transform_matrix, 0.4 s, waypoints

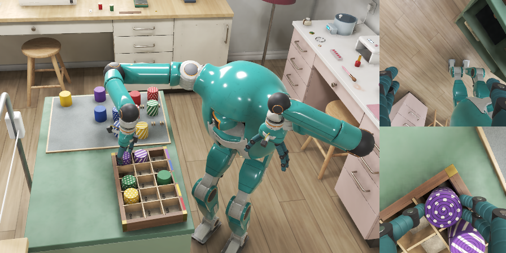R 486 -281 68, 3 -14 -99, -95 -31 1, 47, tips 0 -32 145, 12 31 147, -12 32 146. L 330 251 248, -1 -1 -100, 0 -100 1, 126, tips 0 75 145, 12 -74 147, -12 -74 147. Base. Camera 1407 573 1242, -67 -40 -63, -55 83 6
right matrix: 0.306 -0.952 0.031 0.486 -0.941 -0.307 -0.141 -0.281 0.144 0.014 -0.990 0.068; gripper: 0.047; thumb: 0.000 -0.032 0.145; index: 0.012 0.031 0.147; middle: -0.012 0.032 0.146
left matrix: 1.000 0.000 -0.006 0.330 0.000 -1.000 -0.006 0.251 -0.006 0.006 -1.000 0.248; gripper: 0.126; thumb: 0.000 0.075 0.145; index: 0.012 -0.074 0.147; middle: -0.012 -0.074 0.147
base: 0.000 0.000 0.000

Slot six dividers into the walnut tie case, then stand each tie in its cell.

right matrix: 0.306 -0.951 0.031 0.487 -0.941 -0.308 -0.140 -0.281 0.143 0.013 -0.990 0.068; gripper: 0.038; thumb: 0.000 -0.030 0.145; index: 0.012 0.030 0.147; middle: -0.012 0.031 0.146
left matrix: 1.000 0.000 -0.007 0.330 0.000 -1.000 -0.006 0.251 -0.007 0.006 -1.000 0.247
